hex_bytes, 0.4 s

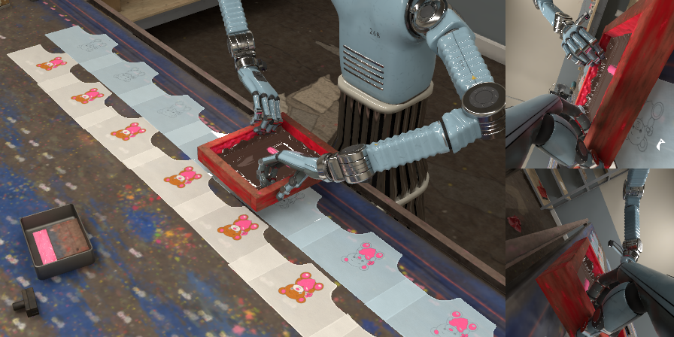R 10 1067 1554, -31 88 -35, 59 -11 -80, 18, tips 16 71 128, 25 105 127, 6 105 127, -11 107 122, -27 103 106. L 47 1067 1295, -46 86 -22, 58 11 -81, 18, tips 16 -71 128, 24 -105 127, 6 -105 127, -11 -106 122, -28 -102 106. Camera 1139, -1 61 79, 100 1 0

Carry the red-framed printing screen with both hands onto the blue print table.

7C860D7D5800800801F9080080080080080080080080080080080080080080080081661D82F7FB8017E8F82800800800800800800800800800800800800800800800
